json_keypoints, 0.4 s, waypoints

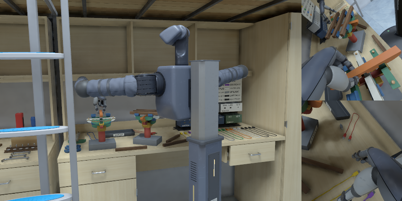R 383 -326 156, -18 20 -96, 96 26 -12, 96, tips 15 -12 123, 21 106 124, 4 106 125, -13 107 122, -28 104 102. L 557 246 234, -7 3 -100, 36 93 0, 5, tips 15 -33 124, 16 -61 125, 7 -45 63, -10 -42 56, -22 -41 51. Base. Camera -918 893 478, 81 -58 -11, -58 -81 -2
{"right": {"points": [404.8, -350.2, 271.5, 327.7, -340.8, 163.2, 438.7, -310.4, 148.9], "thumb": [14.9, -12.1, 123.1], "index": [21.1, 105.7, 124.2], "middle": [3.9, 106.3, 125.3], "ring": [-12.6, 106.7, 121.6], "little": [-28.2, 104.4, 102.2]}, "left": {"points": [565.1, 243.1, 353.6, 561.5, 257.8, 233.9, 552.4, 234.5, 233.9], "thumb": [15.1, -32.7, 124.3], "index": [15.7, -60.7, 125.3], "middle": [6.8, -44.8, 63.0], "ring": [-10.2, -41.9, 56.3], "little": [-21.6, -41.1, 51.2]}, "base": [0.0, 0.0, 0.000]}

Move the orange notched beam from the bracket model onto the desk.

{"right": {"points": [404.7, -350.3, 271.5, 327.6, -340.9, 163.2, 438.6, -310.4, 149.0], "thumb": [14.9, -12.0, 123.1]}, "left": {"points": [561.5, 258.0, 382.8, 554.8, 270.0, 263.2, 549.7, 250.7, 263.2], "thumb": [16.1, -44.5, 121.0], "index": [16.8, -48.9, 121.9], "middle": [6.8, -44.8, 62.8], "ring": [-10.5, -42.2, 56.1], "little": [-21.1, -40.6, 51.2]}}
